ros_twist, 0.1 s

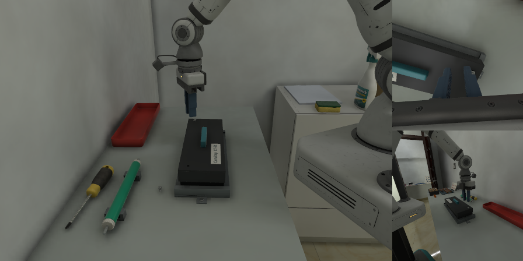R 410 374 115, -1 0 -100, 100 -6 -1, 20. Base. Camera -323 661 422, 84 -35 -43, -39 -92 -2

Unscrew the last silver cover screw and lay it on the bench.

twist: {linear: {x: 0.084, y: -0.074, z: -0.035}, angular: {x: -0.04, y: 0.02, z: -1.75}}
gripper: {position: 0.020}
cmd_vel: {linear: {x: 0.000, y: 0.000}, angular: {z: 0.00}}
